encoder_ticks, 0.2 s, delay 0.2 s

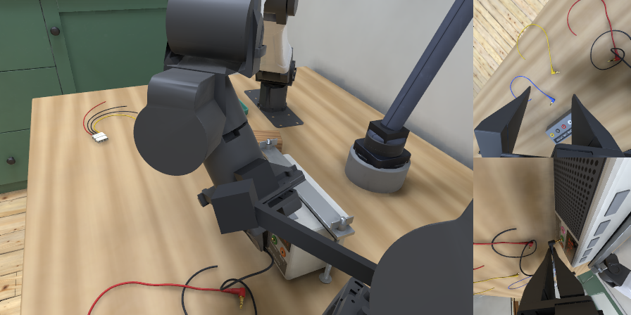R joints 55 47 55 67 60 -39, 280 125 858, -32 42 -85, -95 -18 27, 6. L joints -12 -21 130 50 84 115, 346 301 909, 37 -3 -93, -76 -59 -28, 75. Camera 422 384 1175, -31 -76 -57, -94 35 5
2675,2580,2674,2815,2727,1607,6,1912,1814,3530,2613,3002,3355,75

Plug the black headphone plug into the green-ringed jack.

2688,2580,2674,2816,2752,1615,0,1912,1814,3530,2613,3002,3355,75
